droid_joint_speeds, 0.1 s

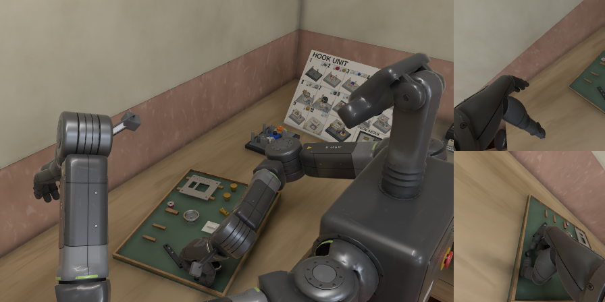R joints 76 -5 -95 100 37 -99 103, 378 137 8, 0 0 -100, 100 0 0, 10, tips 18 29 106, 17 65 108, 7 44 74, -10 40 66, -22 39 59. L joints 88 57 -42 102 71 -105 33, 480 334 325, 0 0 -100, -100 0 0, 96, tips 15 12 123, 21 -106 124, 4 -106 125, -13 -107 122, -28 -104 102. Torso joints 288. Base. Camera -129 634 845, 53 -65 -55, -78 -63 -1

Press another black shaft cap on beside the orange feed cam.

[0.00, 0.00, 0.00, 0.00, 0.00, 0.00, 0.00, 0.94, -0.001, 0.051, 0.000, 0.009, -0.040, 0.000, 0.000, 0.000, 0.000, 0.000, 0.000, 0.000, 0.000, 0.000, 0.000, 0.00, 0.00, 0.00, 0.00, 0.00, 0.00, 0.00, 0.00, 0.000, 0.000, 0.000, 0.000, 0.000, 0.000, 0.000, 0.000, 0.000, 0.000, 0.000, 0.000, 0.000, 0.000, 0.000, 0.000, 0.000, 0.000, 0.00]
